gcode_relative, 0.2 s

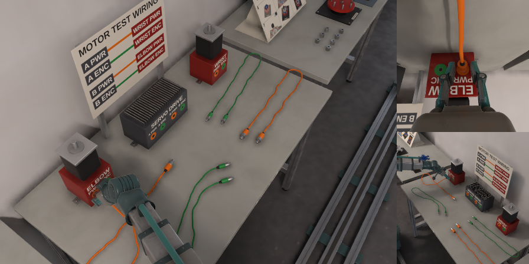R 732 -206 61, 60 1 -80, -2 100 0, 33. Base. Camera 111 112 1152, 37 -51 -77, -81 -58 0

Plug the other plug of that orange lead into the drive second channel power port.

G91 G1 X0.9 Y-0.4 Z0.3 A0.0 B0.0 C0.0 S37.9
